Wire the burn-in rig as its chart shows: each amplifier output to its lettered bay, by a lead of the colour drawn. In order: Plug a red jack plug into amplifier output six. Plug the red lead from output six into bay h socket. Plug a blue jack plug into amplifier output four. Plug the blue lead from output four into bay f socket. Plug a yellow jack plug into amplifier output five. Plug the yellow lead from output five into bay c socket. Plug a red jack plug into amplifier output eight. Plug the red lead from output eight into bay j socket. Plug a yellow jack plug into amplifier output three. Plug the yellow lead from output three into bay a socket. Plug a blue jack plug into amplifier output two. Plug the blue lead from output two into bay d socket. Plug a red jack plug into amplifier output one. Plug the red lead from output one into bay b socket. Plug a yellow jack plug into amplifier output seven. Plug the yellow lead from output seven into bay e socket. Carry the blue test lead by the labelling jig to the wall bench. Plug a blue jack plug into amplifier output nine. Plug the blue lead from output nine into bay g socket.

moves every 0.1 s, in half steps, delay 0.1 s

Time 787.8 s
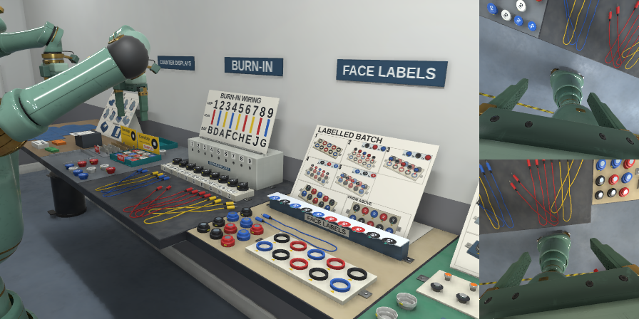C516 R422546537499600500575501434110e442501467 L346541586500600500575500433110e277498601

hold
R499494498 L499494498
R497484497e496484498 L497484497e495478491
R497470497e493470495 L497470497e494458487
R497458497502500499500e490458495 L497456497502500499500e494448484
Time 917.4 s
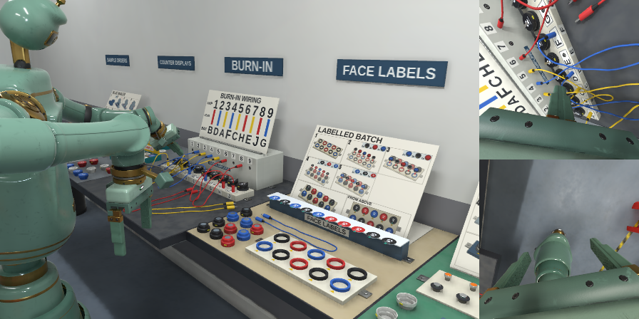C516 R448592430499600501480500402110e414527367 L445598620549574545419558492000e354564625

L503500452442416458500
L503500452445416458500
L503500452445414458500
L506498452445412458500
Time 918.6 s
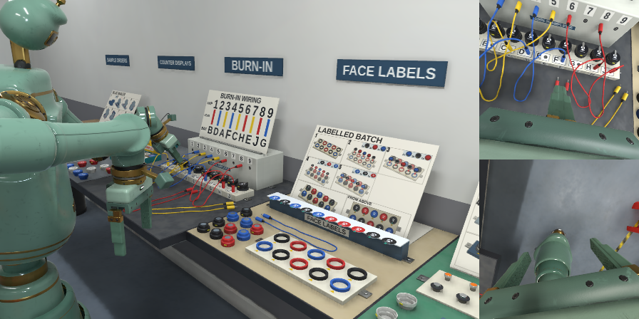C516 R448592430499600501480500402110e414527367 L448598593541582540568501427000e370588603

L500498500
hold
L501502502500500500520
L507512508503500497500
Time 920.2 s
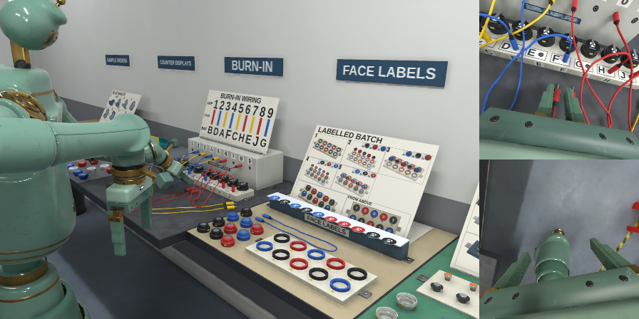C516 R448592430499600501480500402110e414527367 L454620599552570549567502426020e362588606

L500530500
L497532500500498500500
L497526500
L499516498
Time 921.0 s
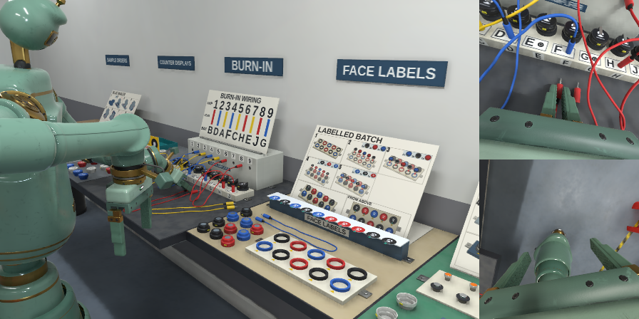C516 R448592430499600501480501402110e414527367 L454627599552570549568502426011e361590605

L500500500
L500484500
L498460501e505490509
L498426501e510484512
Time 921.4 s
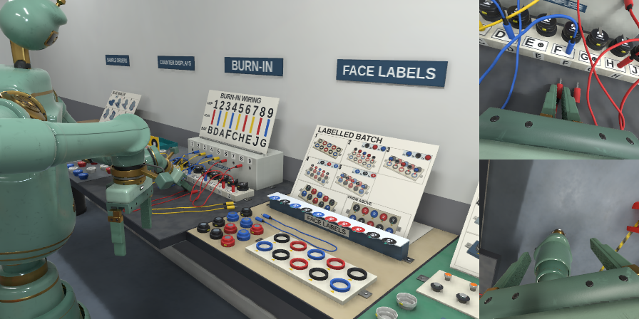C516 R448592431499600501480500402110e414527367 L454623599552570549568502426011e362589606

L499400498e516486510
L500388500500502500500
L500388503
L500386506
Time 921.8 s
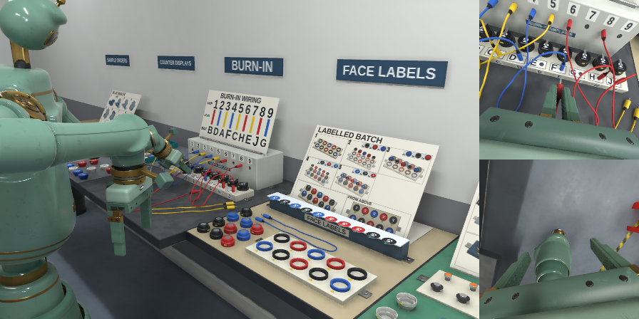C516 R448592430499600501480500402110e414527367 L454600599552570548567501425010e366586607

L496386511e544480499
L492386536501500502500
L490390564501502502500
L485404590
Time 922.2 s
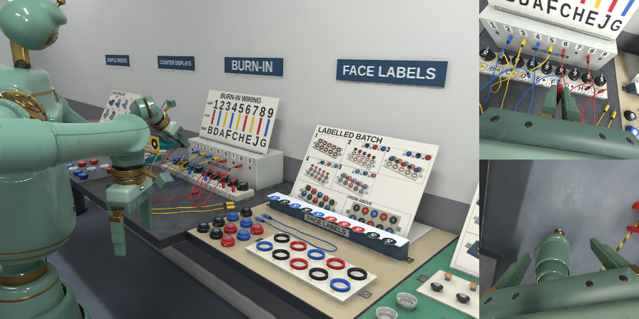C516 R448592430499600501480501402110e414527367 L453578605552571548566502425010e373579610

L481428604
L478472609
L477518607
L479552608
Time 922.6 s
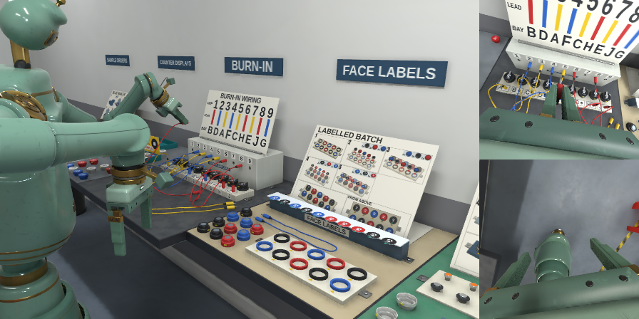C516 R448592430499600501480501402110e414527367 L449568627552571547566502425010e363573618

L481570609500500497500
L479578611
L477578607
L479578601
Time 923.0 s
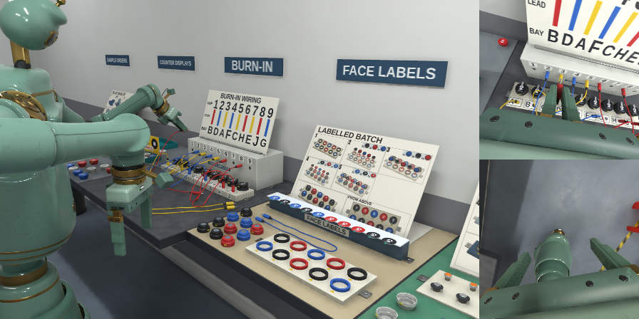C516 R448592430499600501480501402110e414527367 L444583652553571547566501425010e349574620

L482576589
L487576561
L493574535
L502562517
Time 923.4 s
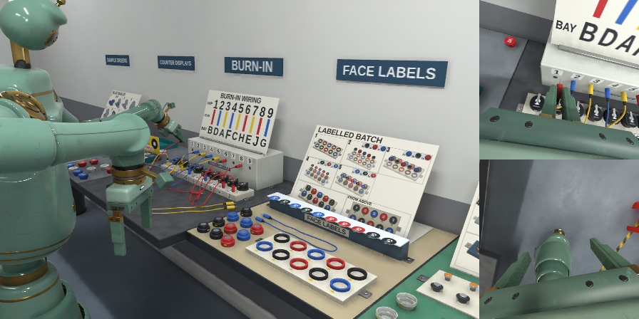C516 R448592431499600501480501402110e414527367 L441600669553571547566501425010e345576619

L507546508
L505526503
L503508500
hold
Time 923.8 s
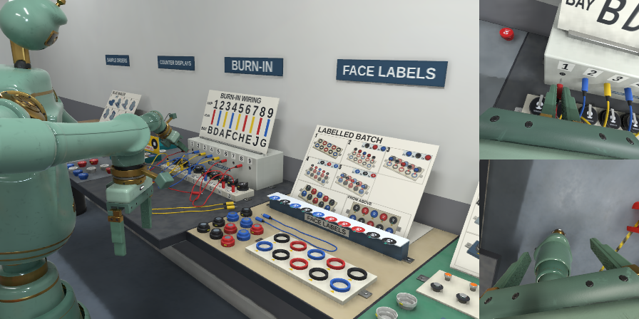C516 R448592431499600501480500402110e414527367 L442608671553571547566501425010e347578617

L500500500
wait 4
L499500498
hold
hold
L505498503
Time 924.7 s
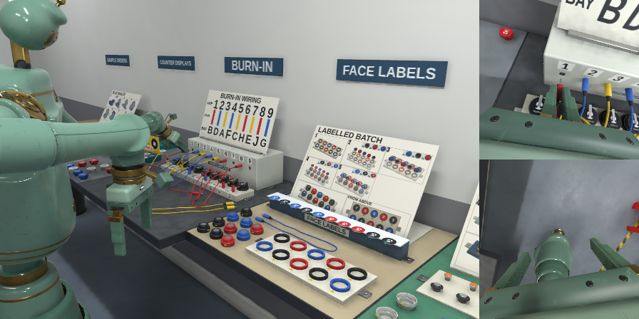C516 R448592430499600501480500402110e414527367 L442608671553571547566501425010e347578617

L514498507
L518498511
L519500516
L521498519
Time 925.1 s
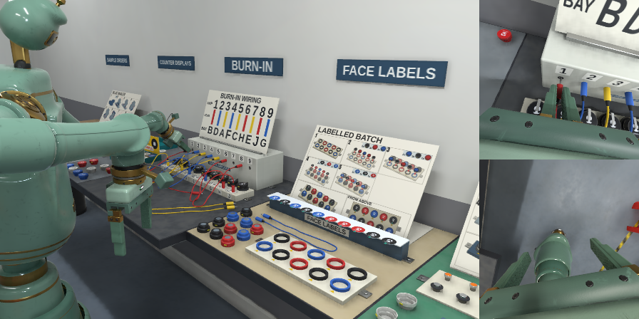C516 R448592430499600501480501402110e414527367 L445608673552571547566501425011e351578617

L521500519
L519500516
L515500511
hold
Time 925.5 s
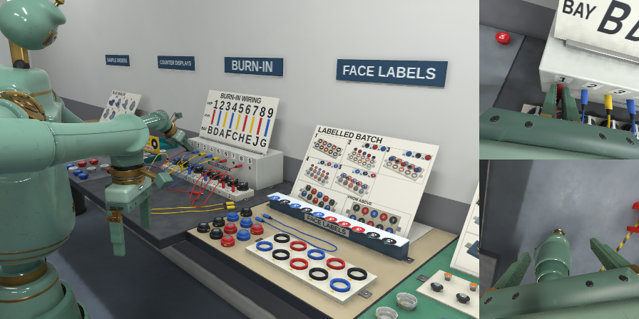C516 R448592430499600501480501402110e414527367 L447608675551572547566502425011e355577617

hold
L504500505
L497500497
L498500494
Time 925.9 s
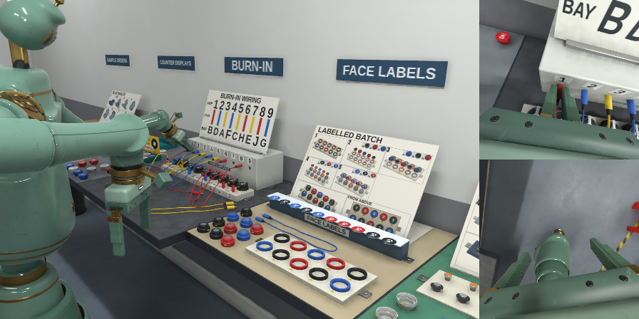C516 R448592430499600501480500402110e414527367 L447608675552571547566502425010e353578617

hold
L499498496
hold
L499498496500502500510
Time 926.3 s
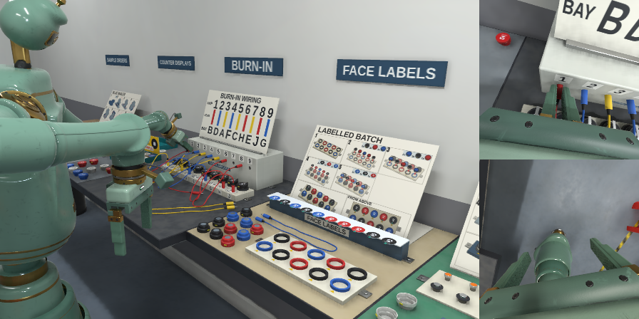C516 R448592431499600501480500402110e414527367 L447608675552571548566502425010e353578617

hold
hold
hold
L497498497
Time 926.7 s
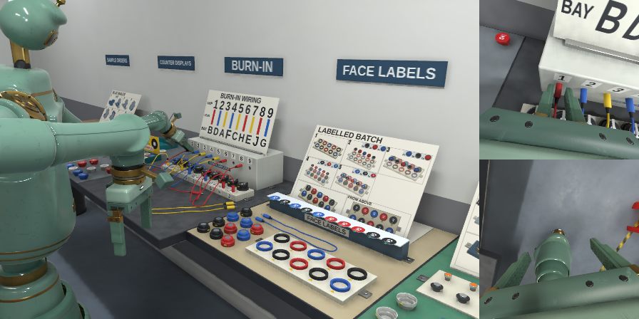C516 R448592430499600501480500402110e414527367 L446608674553571547565502424020e353578617

L488484489
L477470480500502503500
L471460470498510507500
L472458461497520508479
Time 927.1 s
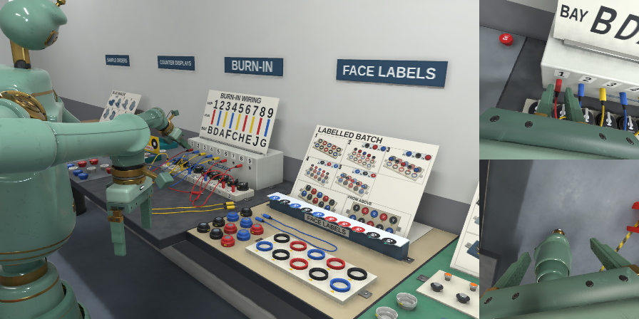C516 R448592430499600501480500402110e414527367 L442601669553572544561503421020e347576619

L487472448496528511500
L505488429496534514500
L517496403496538514500
L521498384495540512500
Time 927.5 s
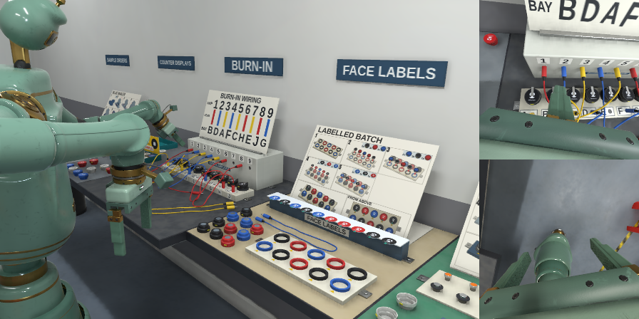C516 R448592430499600501480500402110e414527367 L443598651555579528539506408000e344572621

L523498374495540510500
L523500371495540510500e522512492
L523500371495542507500e528516489
L523498371495542504500e531516489
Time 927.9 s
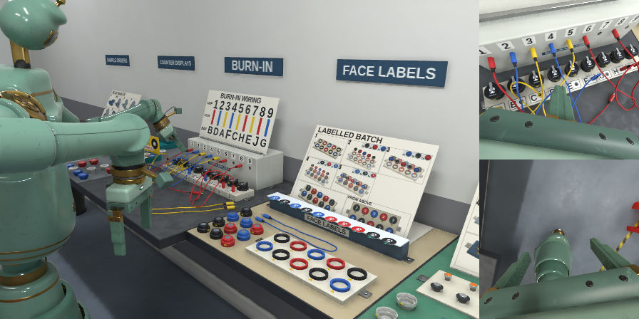C516 R448592430499600501480500402110e414527367 L447598626556582511513505401000e348574620

L523498371495542504500e534516487
L522498373496540501500e538518483
L518498386496536498500e537518481
L517498406496528498500e532518482
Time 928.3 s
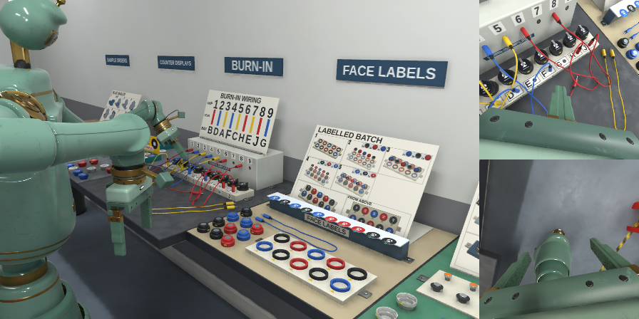C516 R448592430499600501480500402110e414527367 L453598597555583491481502402000e355578617

L511496440496518498500
L504498470
L501498492500502500500
hold
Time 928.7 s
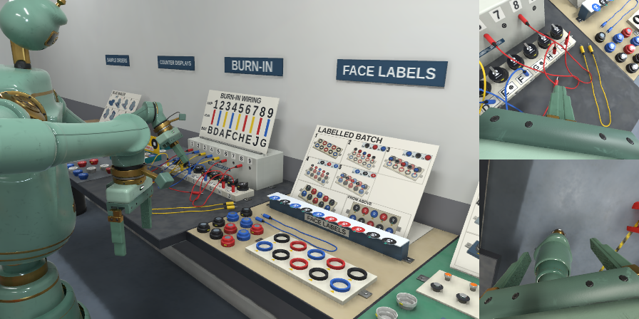C516 R448592430499600501480500402110e414527367 L454598591555583487476501403000e359580615

L500500500
hold
L500502500499500498520
L498512501498500494500
L498526501498502489500
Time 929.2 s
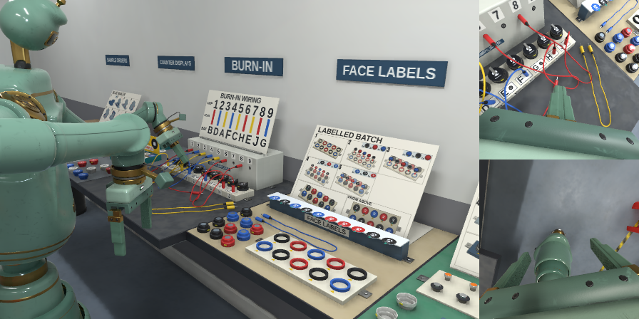C516 R448592430499600501480500402110e414527367 L454599591556582487475501403019e357581614

L497548500496502483500
L497568500494502478500
L498576501497500481500
L498576501498500489500
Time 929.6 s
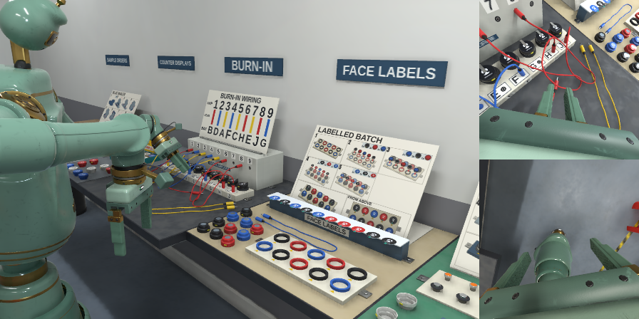C516 R448592430499600501480501402110e414527367 L454613591566573483474501403020e347589608

L498558501e481526472
L498538501
L499518498
hold
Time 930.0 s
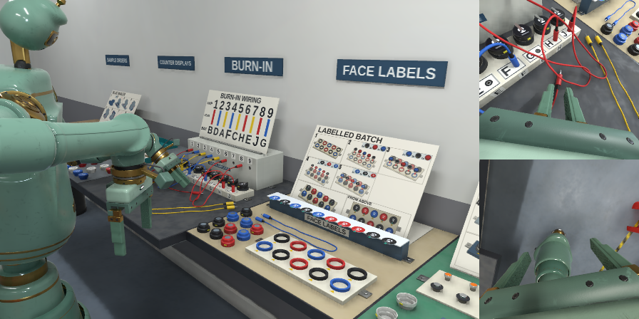C516 R448592430499600501480501402110e414527367 L454622591568571482474501404020e345593604

hold
hold
L506510500
L511522498
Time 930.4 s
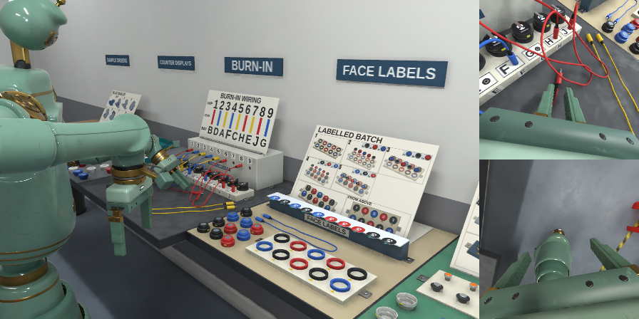C516 R448592430499600501480500402110e414527367 L454623591568571482474501404020e345593604

L520522496
L526516493
L528508492
L528502492
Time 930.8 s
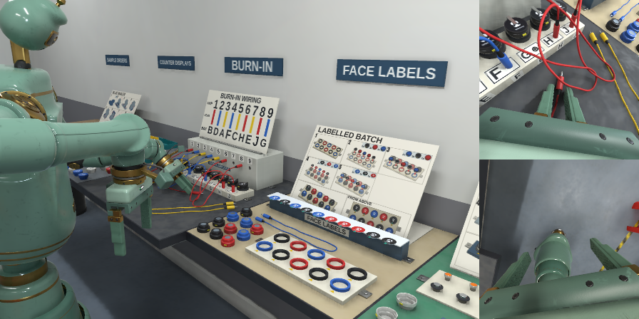C516 R448592430499600501480500402110e414527367 L460627590568571482474501404020e350595601

L519502494
L509502498500502500500
L502502499
hold
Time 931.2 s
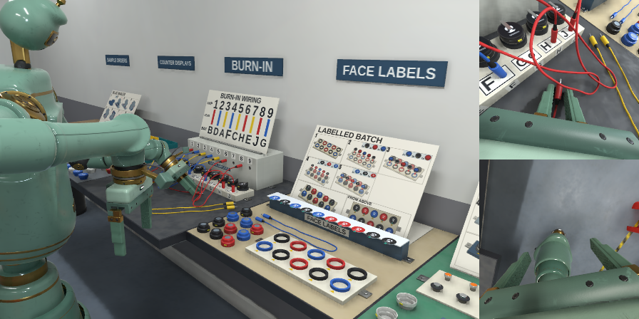C516 R448592430499600501480500402110e414527367 L462628589568571482473501404020e353595600

L500502500
hold
hold
L500502500500500500480
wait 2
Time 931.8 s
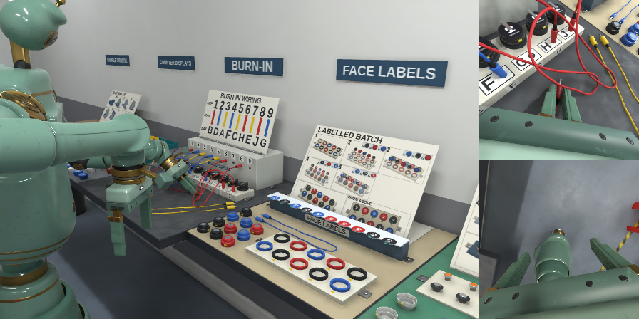C516 R448592430499600501480501402110e414527367 L462628589568571482473501404011e353595600

hold
L497502500
L487500503
L471500506
L458498513
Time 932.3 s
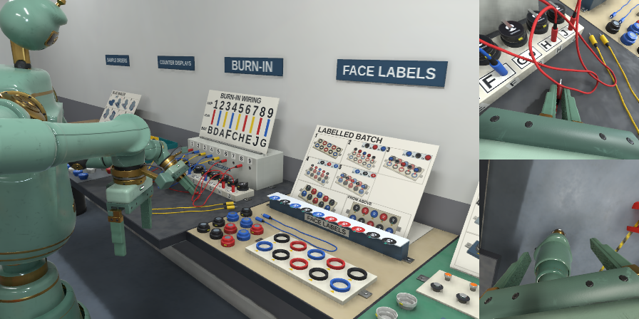C516 R448592430499600501480501402110e414527367 L459628590568571482473501404010e350595601

L454494514
L468478509500502500500
L485458505
L496428501506504500500
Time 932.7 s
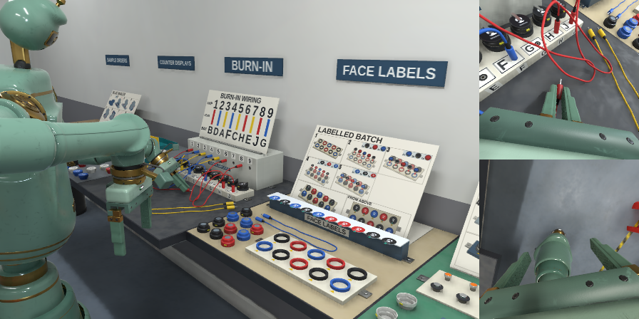C516 R448592430499600501480501402110e414527367 L452623592568571481472501404010e343592605

L498402501516510500500e516468534
L495392510534522497500
L490394525554534495500
L479418555571546499500
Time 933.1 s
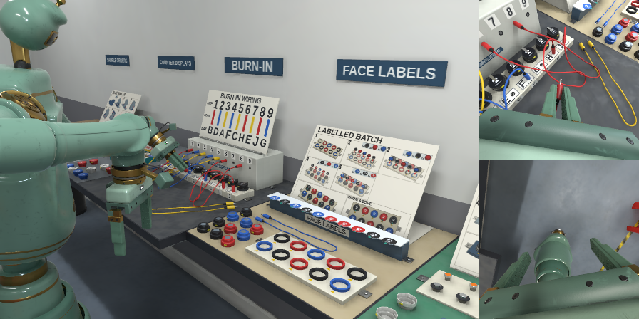C516 R448592430499600501480500402110e414527367 L450598596567574492454532417010e347581615

L468446586582554503500
L460472606585558506500e456436538
L455490616584558509500
L452500618584558515500
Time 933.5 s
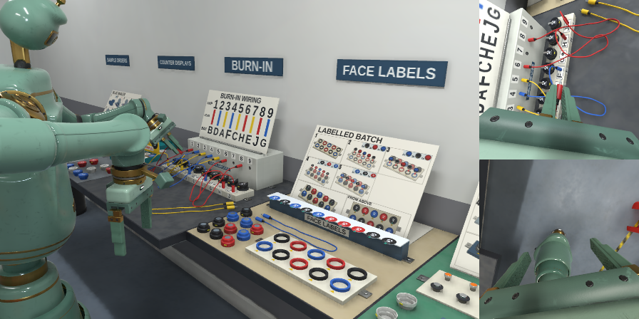C516 R448592430499600501480501402110e414526367 L441593620563577512426564478010e338566624

L453500620584558520500
L453500620582556524500
L453498617582556527500
L457502606578556533500
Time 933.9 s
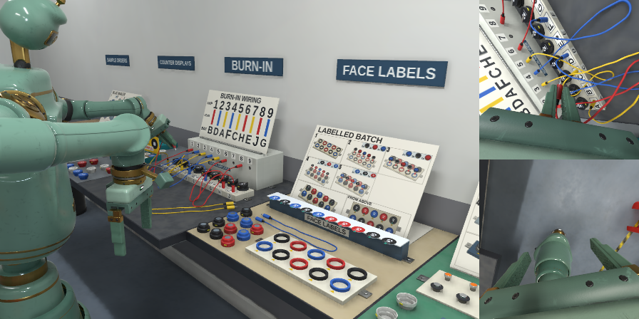C516 R448592431499600501480501402110e414526367 L432593643558575531420545540010e328551628

L462512591573550535500
L476536561556538528500
L489560530538526523500
L495580510520514511500
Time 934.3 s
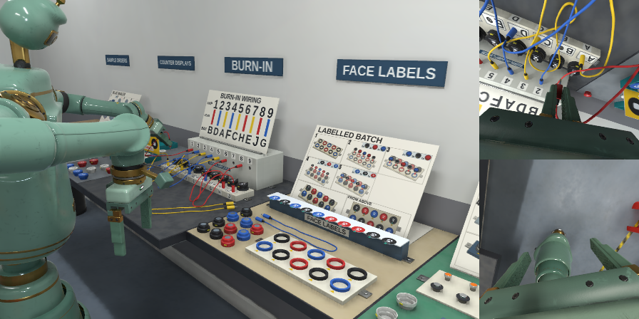C516 R448592430499600501480501402110e414526367 L426601658553571546433502574010e326549628

L500584500508504503500
L502568496
L505544493
L516520481e512536490
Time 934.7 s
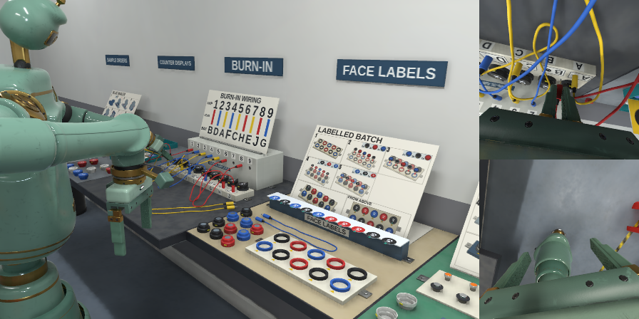C516 R448592431499600501480500402110e414526367 L427616658553571547434498576010e328559626

L526504472e518538490
L530500471e521534490
L527500474e521528490
L515498484e513516494
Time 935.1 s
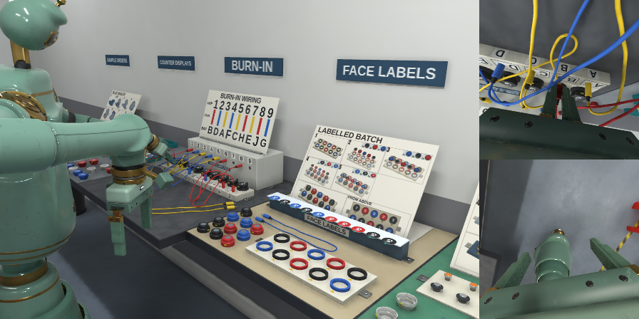C516 R448592430499600501480500402110e414526367 L433616652552571547434498575010e332566624

L502498496
L494498505
L488498510
L491500508
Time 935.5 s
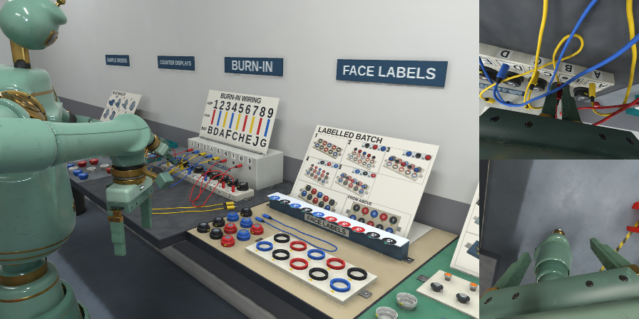C516 R448592431499600501480500402110e414527367 L432616653553571547434498575010e332565624

hold
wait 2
L498502501
L497504503
L497508500
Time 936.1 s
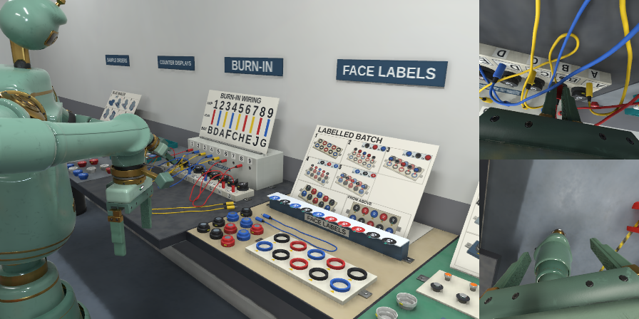C516 R448592430499600501480500402110e414527367 L432617653553571547434498575010e331565624

L497510500
L499510498
L499510498
hold
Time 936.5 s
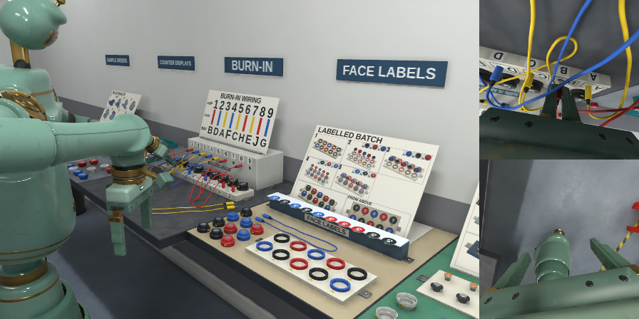C516 R448592430499600501480501402110e414527367 L431618653553570548434498575010e331566623

hold
L499514498
L499524498
L499526498
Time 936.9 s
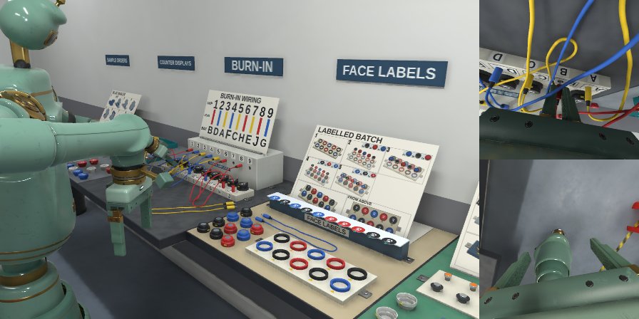C516 R448592430499600501480501402110e414527367 L431619653553569548434498575010e331567623

L499532498
L499528498
hold
hold
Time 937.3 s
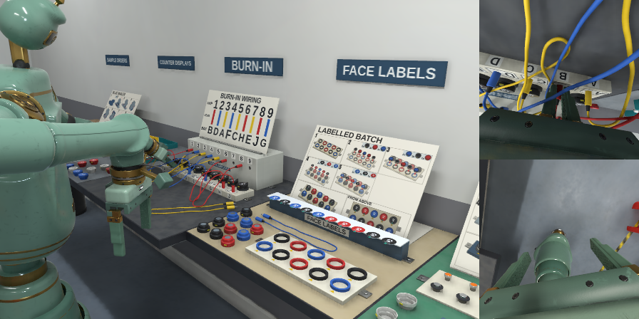C516 R448592430499600501480501402110e414527367 L431621653554569549434498575010e331568623

L499510498
L499498498
L499496498
hold
hold
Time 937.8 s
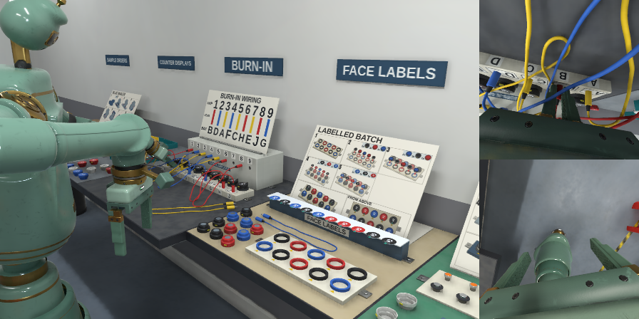C516 R448592431499600501480500402110e414527367 L431621653553571547434498575010e332567623

hold
L499496498500500500510
hold
hold
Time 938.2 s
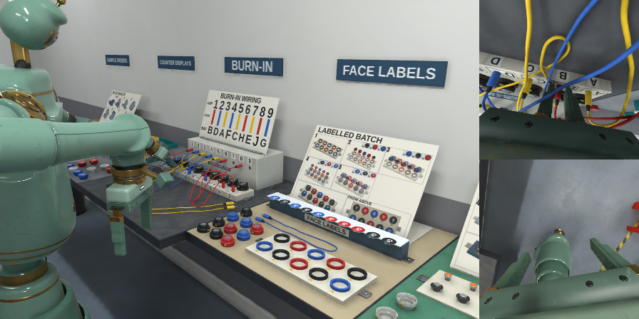C516 R448592430499600501480500402110e414526367 L431620653553570548434498575020e332567623

hold
L499498498
L489486491499500498500
L479470481496498498500
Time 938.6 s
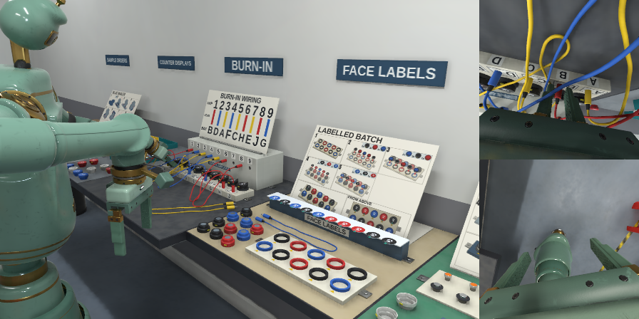C516 R448592431499600501480500402110e414527367 L430619652553570547434499575020e330565624

L475448477488488492500
L479428476477476486500
L499420469462464477500
L521426458451454471500
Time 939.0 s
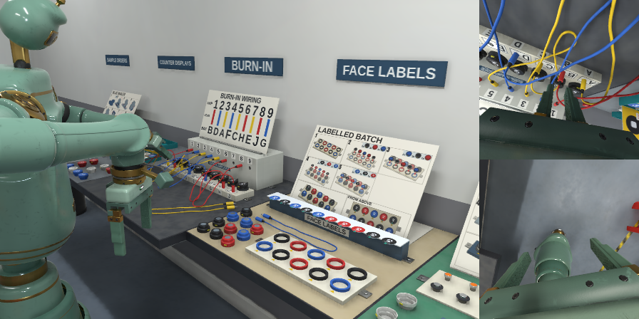C516 R448592430499600501480500402110e414527367 L427604646553572544423519561020e326555627

L544452435448448471500e542562487
L560478414445446471500e570598471
L568494401445444471500e588600461
L570498397447444472500e597588453
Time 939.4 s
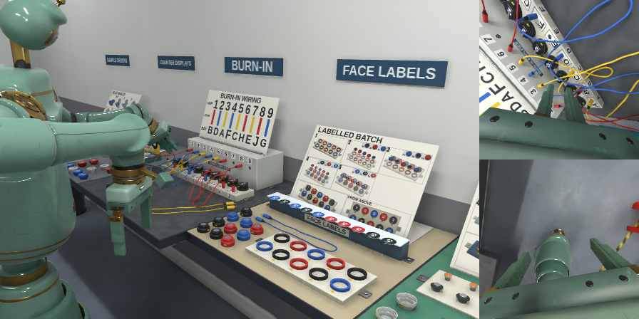C516 R448592431499600501480500402110e414527367 L439598629554576536417554511020e340572621

L570498397447444475500e602578444
L571498399445444476500e601566434
L570500397446442478500e599556425
L568498399445442479500e594548416
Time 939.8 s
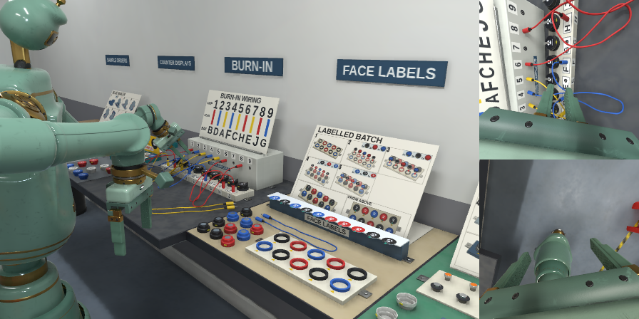C516 R448592431499600501480500402110e414527367 L455598606555579528436561453020e363587607

L568498399446442481500e589540407
L568498399445442482500e585530400
L568500399444442485500
L568498399446440486500
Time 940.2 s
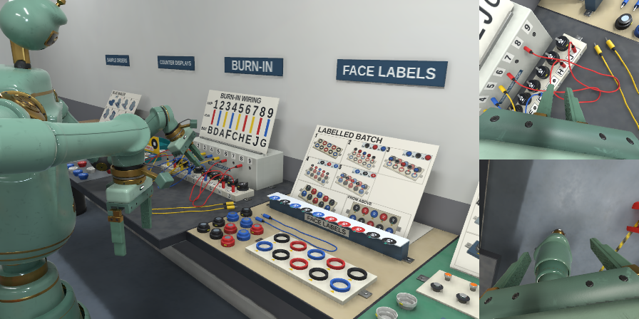C516 R448592430499600501480500402110e414527367 L473598581555581517481533408020e382594585

L565498401450444488500
L560498411454450490500
L545498432467464492500
L527498458480478496500
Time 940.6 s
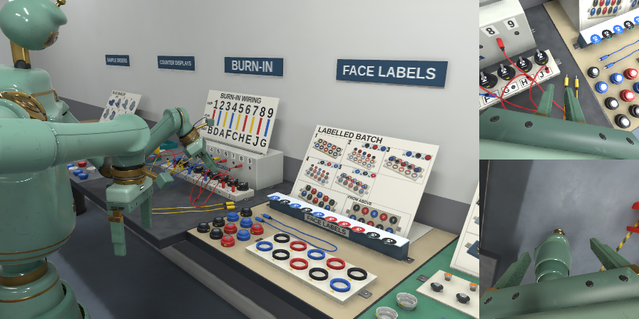C516 R448592430499600501480500402110e414527367 L484598564556582512513506401020e394592565

L513500481490490498500
hold
hold
hold
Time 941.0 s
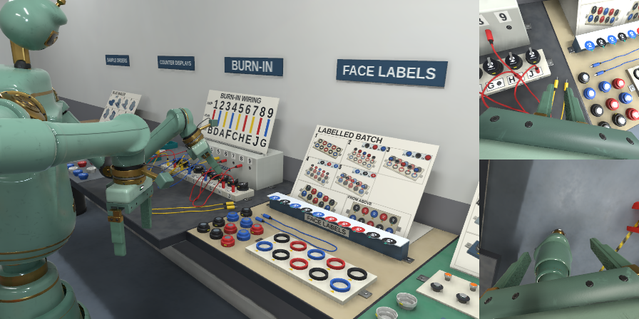C516 R448592430499600501480500402110e414527367 L486598562556582511517502401020e395592563

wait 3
L498500501
hold
hold
L510512502500500494500
L522528504501500489500
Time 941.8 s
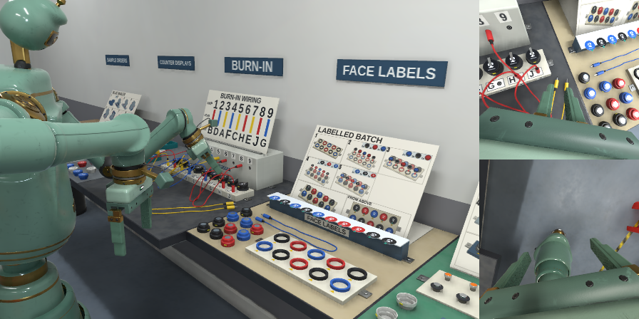C516 R448592430499600501480501402110e414527367 L487599562557581511517501401020e394592564

L532550507503500482500
L535568507504500478500
L525576505504500480500
L513570502502500487500
